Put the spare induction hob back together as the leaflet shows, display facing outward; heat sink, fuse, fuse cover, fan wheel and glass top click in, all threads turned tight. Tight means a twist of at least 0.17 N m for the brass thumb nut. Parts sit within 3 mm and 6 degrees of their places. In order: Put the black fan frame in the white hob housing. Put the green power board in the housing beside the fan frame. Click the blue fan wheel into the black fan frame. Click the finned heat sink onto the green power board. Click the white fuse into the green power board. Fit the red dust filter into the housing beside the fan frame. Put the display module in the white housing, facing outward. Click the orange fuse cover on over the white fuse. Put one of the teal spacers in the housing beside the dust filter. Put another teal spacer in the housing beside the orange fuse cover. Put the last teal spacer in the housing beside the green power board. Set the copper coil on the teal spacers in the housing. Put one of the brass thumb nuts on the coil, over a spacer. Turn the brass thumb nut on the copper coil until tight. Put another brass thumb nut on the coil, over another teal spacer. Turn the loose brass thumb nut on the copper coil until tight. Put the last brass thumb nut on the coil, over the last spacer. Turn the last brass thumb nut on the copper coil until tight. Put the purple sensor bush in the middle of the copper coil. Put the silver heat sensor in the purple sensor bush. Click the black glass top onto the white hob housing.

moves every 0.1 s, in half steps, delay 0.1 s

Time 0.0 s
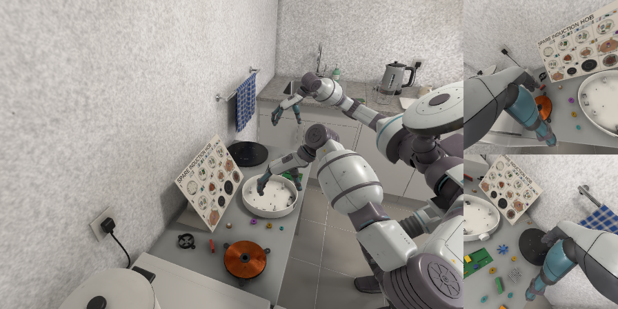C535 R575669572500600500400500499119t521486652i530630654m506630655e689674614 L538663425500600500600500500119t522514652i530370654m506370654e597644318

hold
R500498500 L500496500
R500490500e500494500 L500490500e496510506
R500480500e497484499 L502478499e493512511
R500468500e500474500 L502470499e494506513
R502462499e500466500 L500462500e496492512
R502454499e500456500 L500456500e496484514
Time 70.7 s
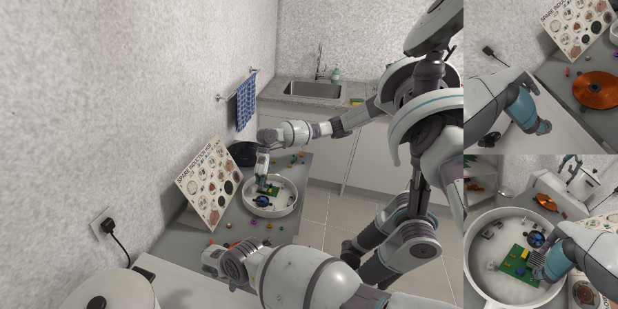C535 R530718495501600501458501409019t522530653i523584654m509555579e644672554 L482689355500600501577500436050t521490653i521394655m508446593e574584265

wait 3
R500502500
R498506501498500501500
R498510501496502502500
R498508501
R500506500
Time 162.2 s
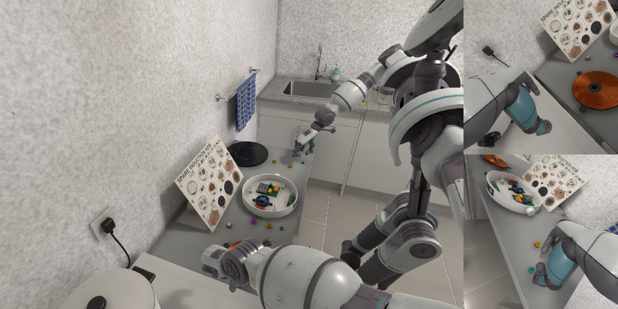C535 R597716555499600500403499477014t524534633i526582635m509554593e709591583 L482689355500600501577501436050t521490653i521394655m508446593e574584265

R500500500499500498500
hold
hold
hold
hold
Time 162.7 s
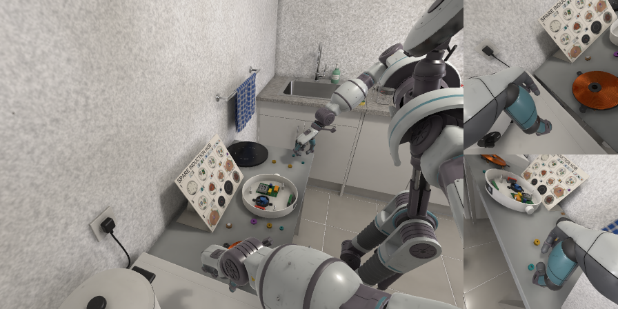C535 R598716556500600500403500477014t524534633i526582635m509554593e709590583 L482689355500600501577501436050t521490653i521394655m508446593e574584265

R501518502
R504536503
R505548502
R503548501
R501544502
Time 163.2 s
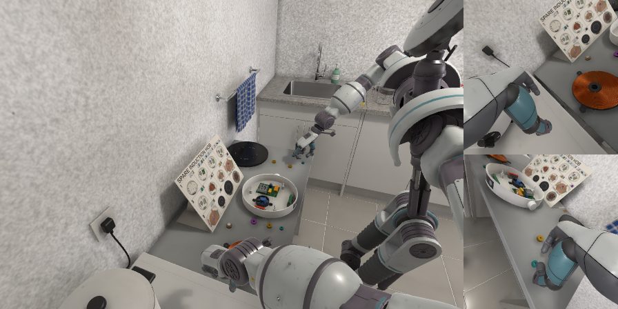C535 R599723556501600500403501477014t524534633i526582635m509554593e706592584 L482689355500600501577500436050t521490653i521394655m508446593e574584265

R502536499
R502526499
R500516500
R500508500
hold
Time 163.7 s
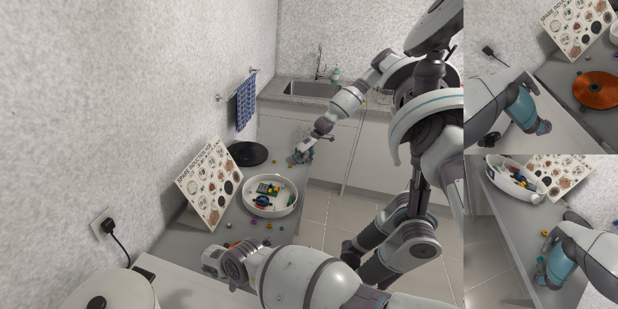C535 R599730556500600500403500477014t524534633i526582635m509554593e702596585 L482689355500600501577500436050t521490653i521394655m508446593e574584265

hold
Rt500501500i500498500
Rt500505500i501495500
hold
Ri501495500
Ri500495500
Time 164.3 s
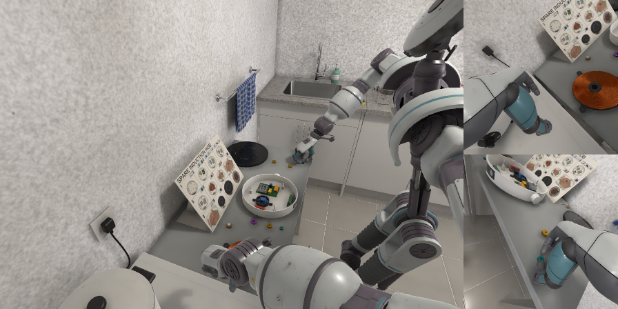C535 R599730556500600500403500477008t524538633i527578635m509554593e701596585 L482689355500600501577500436050t521490653i521394655m508446593e574584265

Rt500501500i500495500
Rt500502500i500495500
Rt500503500i501495500
Rt500504500i501495500
Rt500501499i500499499m500500499
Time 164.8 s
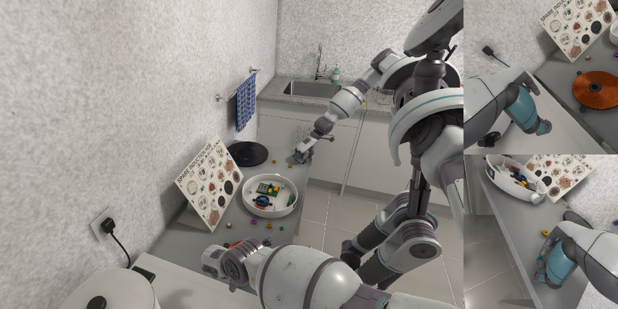C535 R599730557500600500403500477003t524540634i527571636m509554593e701596585 L482689355500600501577500436050t521490653i521394655m508446593e574584265

Rt500503498i500497497m500500496
hold
Rt500505498i501495498m500500496
Rm500500496
Rm500500496
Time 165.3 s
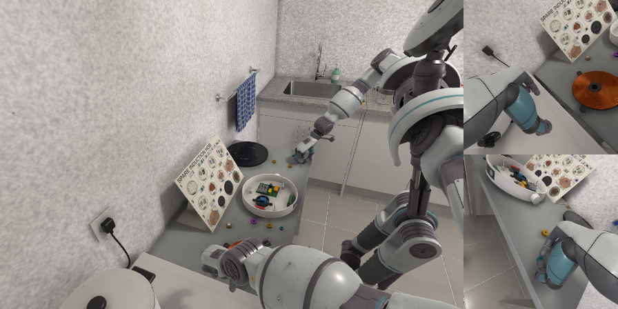C535 R599730557500600500403500477003t524540633i527571636m509554588e702596585 L482689355500600501577500436050t521490653i521394655m508446593e574584265

Ri501496498m500500496
hold
Rm500500496
R500496500
R500492500
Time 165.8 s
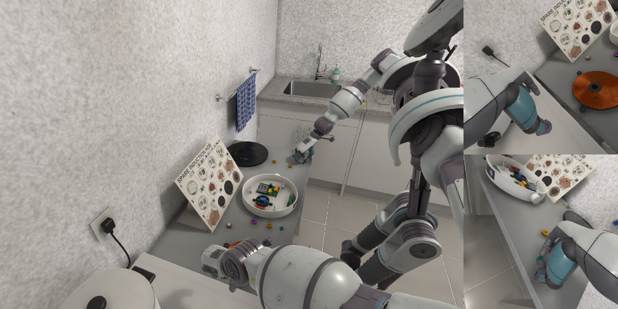C535 R599730557500600500403500477003t524540633i527571636m509555582e701596585 L482689355500600501577500436050t521490653i521394655m508446593e574584265

R500486500
R500482500
R500470500
R497460499
R492456493
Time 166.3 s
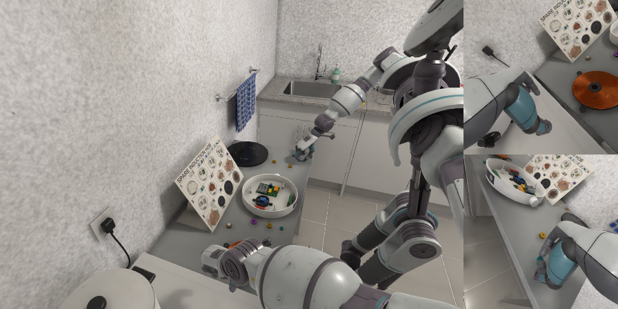C535 R599725557500600500403500477003t524540633i527571636m509554581e704594585 L482689355500600501577501436050t521490653i521394655m508446593e574584265

R486462480
R473474462500502500500
R459486442
R446490422500504500500
R441488411e435530517
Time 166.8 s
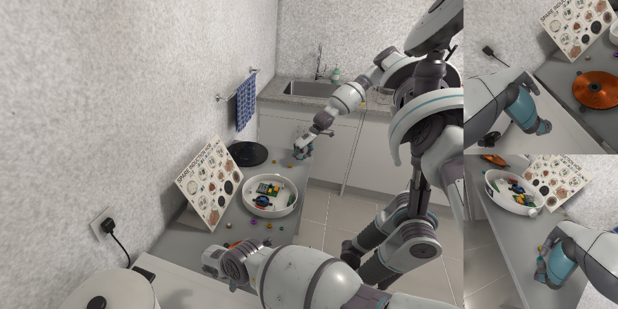C535 R592718547500600500402500478003t524540633i527571636m509554581e704594585 L482689355500600501577500436050t521490653i521394655m508446593e574584265

R440486404498504501500
R441486406501504502500
R445490402500504500500
R443488403501504502500
R442486404e407546504
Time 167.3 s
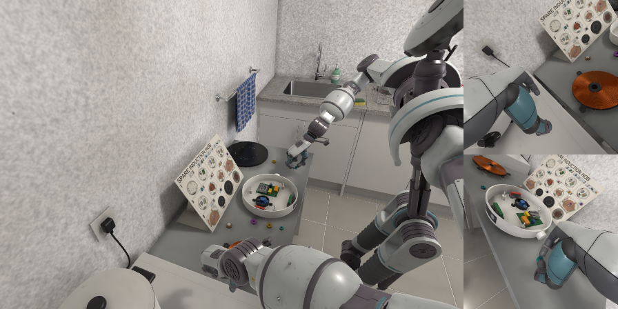C535 R577715523500600500402500482003t524540633i527571636m509554581e685603588 L482689355500600501577500436050t521490653i521394655m508446593e574584265

R442488405500504500500e399546501
R442488404e394548495
R443490403500504500500e394554486
R443490403501504502500e391554480
R443492403e390554472
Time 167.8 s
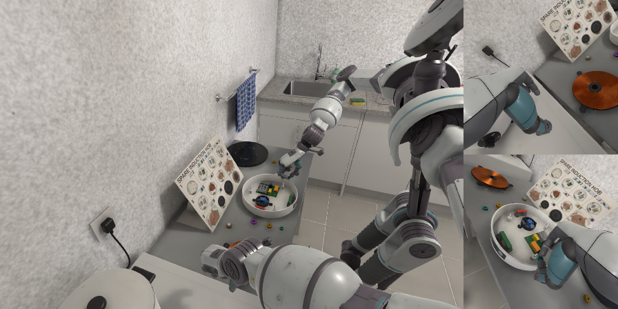C535 R562712498500600500401500486003t524540633i527571636m509554581e659616588 L481689355500600501577500436050t521490653i521394655m508446593e574584265

R443496403501504502500e387556467
R442492404e387552458
R446498404500504500500e391552452
R446496408500504500500e398548446
R454500416501504502500e408542446
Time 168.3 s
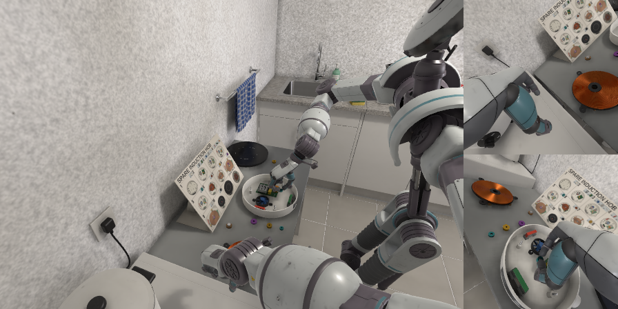C535 R548710473500600500401500489003t524540633i527571636m509554581e630630578 L482689355500600501577500436050t521490653i521394655m508446593e574584265

R461502430501504502500t501505499m500501500e426536451
R473508447501504502500e448530460
R481516465e468526469
R492522482e485520483
R497522495e498514492
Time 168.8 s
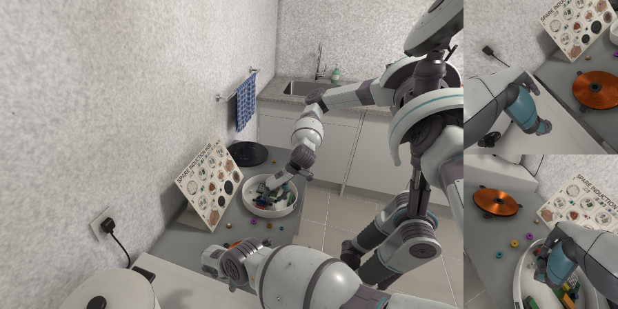C535 R540713459500600501400500492003t525540634i527571636m509555581e613638566 L482689355500600501577500436050t521490653i521394655m508446593e574584265

R502514499e504508498
R500504500498502501500e502502499
R500500500
hold
hold
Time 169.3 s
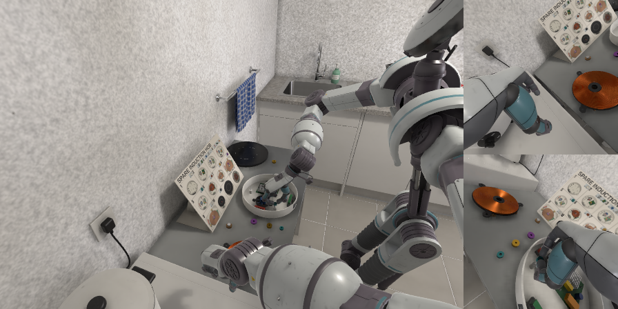C535 R540715458499600500400499493003t525540634i527571636m509555581e613640565 L482689355500600501577500436050t521490653i521394655m508446593e574584265

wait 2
R499504503503498496500
R497508504503498492500
R495508503502500490500
R496506502503500492500
hold
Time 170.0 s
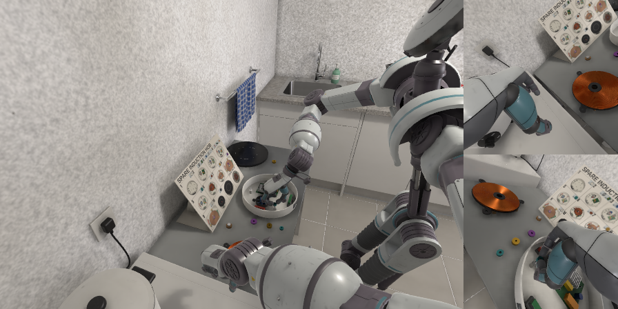C535 R539716459504600502400504493003t525540634i527571636m509555581e611639565 L482689355500600501577500436050t521490653i521394655m508446593e574584265

hold
R501500502
hold
hold
hold
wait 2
